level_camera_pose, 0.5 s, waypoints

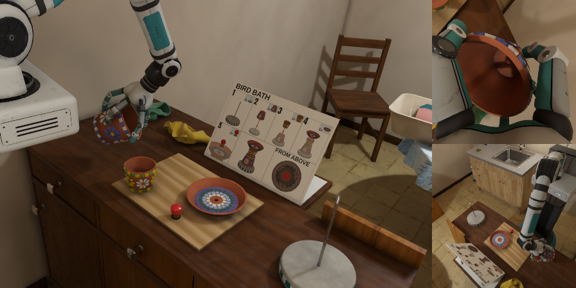R -274 606 1179, -62 78 -5, -58 -42 69, 125, tips 0 -95 141, 54 -14 147, 29 44 146, -36 52 146, -95 -28 140. Base. Camera 1591, 4 50 87, 100 -8 0
R432652545438578495442458569125t500500500i500500500m500500500r500500500l500500500 B500500500

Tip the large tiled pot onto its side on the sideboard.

R419659545421561490444437554110t500544507i457511485m473460481r527456485l544511510
